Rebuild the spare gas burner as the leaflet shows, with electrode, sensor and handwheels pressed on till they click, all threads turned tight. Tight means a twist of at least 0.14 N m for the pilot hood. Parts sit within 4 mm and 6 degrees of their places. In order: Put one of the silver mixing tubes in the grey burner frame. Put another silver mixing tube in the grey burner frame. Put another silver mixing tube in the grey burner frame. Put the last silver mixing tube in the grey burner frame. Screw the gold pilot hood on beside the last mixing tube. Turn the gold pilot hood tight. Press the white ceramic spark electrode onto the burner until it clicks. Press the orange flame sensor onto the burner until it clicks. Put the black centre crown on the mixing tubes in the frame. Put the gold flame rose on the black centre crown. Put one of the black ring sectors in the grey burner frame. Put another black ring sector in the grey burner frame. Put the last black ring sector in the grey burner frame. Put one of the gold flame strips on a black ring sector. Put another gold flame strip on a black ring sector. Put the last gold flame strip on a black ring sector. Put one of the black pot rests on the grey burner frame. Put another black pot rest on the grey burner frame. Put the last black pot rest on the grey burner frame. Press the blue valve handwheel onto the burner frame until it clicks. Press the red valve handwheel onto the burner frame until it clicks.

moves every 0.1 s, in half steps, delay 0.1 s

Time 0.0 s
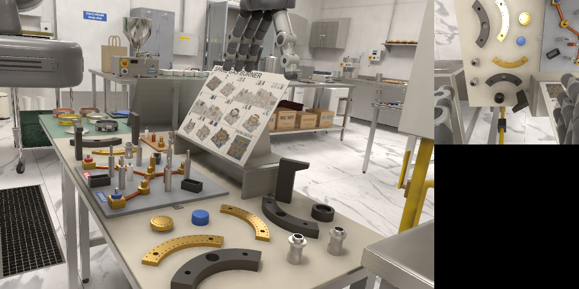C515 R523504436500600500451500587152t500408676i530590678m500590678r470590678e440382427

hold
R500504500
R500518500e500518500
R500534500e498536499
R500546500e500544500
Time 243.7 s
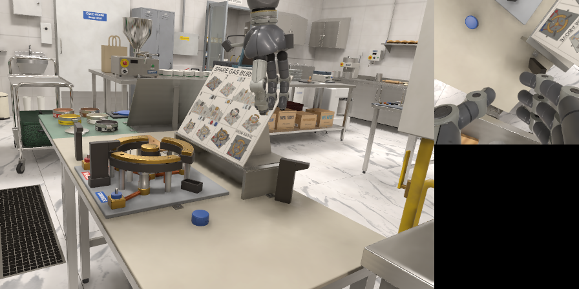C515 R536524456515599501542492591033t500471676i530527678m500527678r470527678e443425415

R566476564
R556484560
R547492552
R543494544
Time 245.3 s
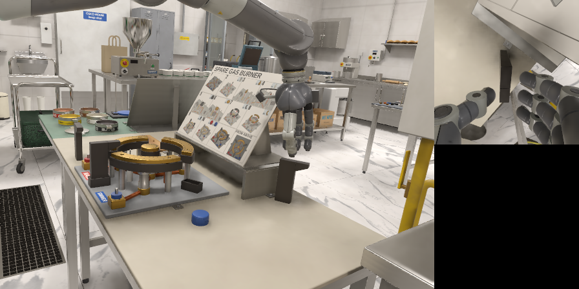C515 R558557477516599502541492591033t500471676i530527678m500527678r470527678e461466431

hold
R500510500
R500524500
R502538501
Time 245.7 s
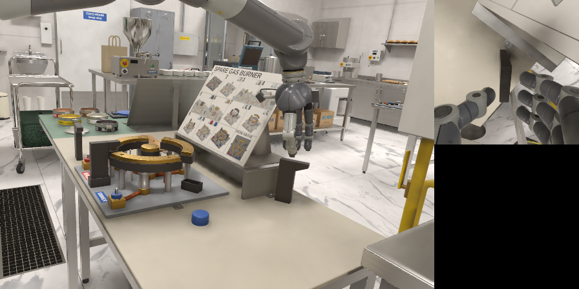C515 R558559477516599502541492591033t500471676i530527678m500527678r470527678e462467432

R502546501
R500542500
R500528500
hold
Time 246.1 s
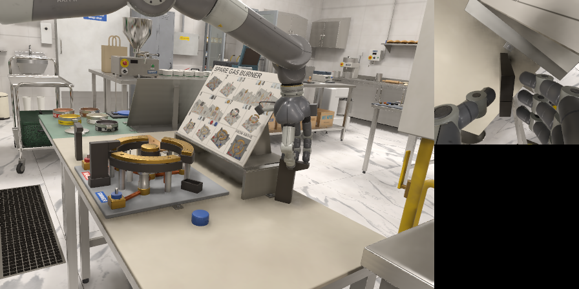C515 R558567477516599502541492591033t500471676i530527678m500527678r470527678e463472432

R500502500
hold
hold
Rt500509500i500492500m500491500r500492500
R501500498t500512500i500488500m500488500r500488500
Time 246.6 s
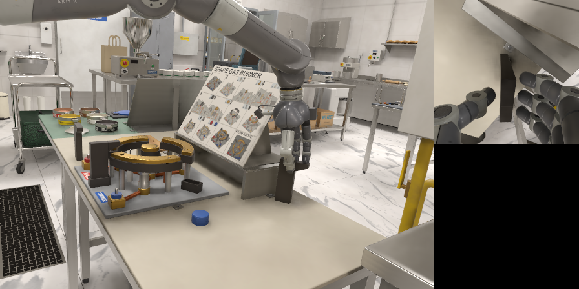C515 R558568477516599502541492591031t500472676i530526678m500526678r470526678e463472432

Rt500508500i500492500m500493500r500492500
Rt500506498i500497499m500497499r500497499
Rt500512495i500495498m500494498r500495498
Rt500520491i500490496m500489496r500490496
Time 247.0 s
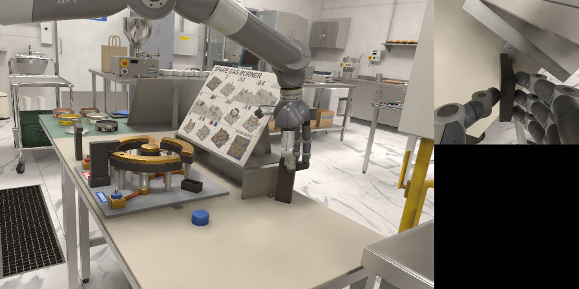C515 R558568477516599502541492591016t500480676i530519678m500519678r470519678e463472432

R500500500t500520491i500489496m500489496r500489496
Rt500520491i500489496m500488496r500489496
R500490500
R498474499
R493450493
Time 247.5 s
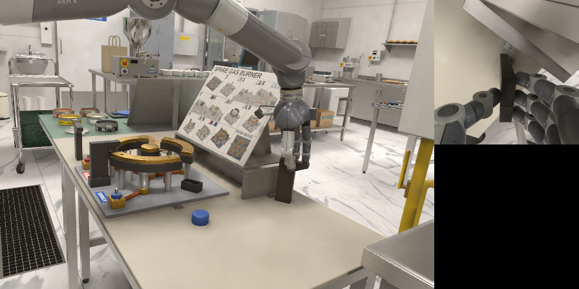C515 R558567477516599502541492591014t500481675i530519678m500518678r470518678e463471432

R483422482501502498500
R466414464500506500500
R450426448500512500500e472390455
R439446436501516503500e463396450
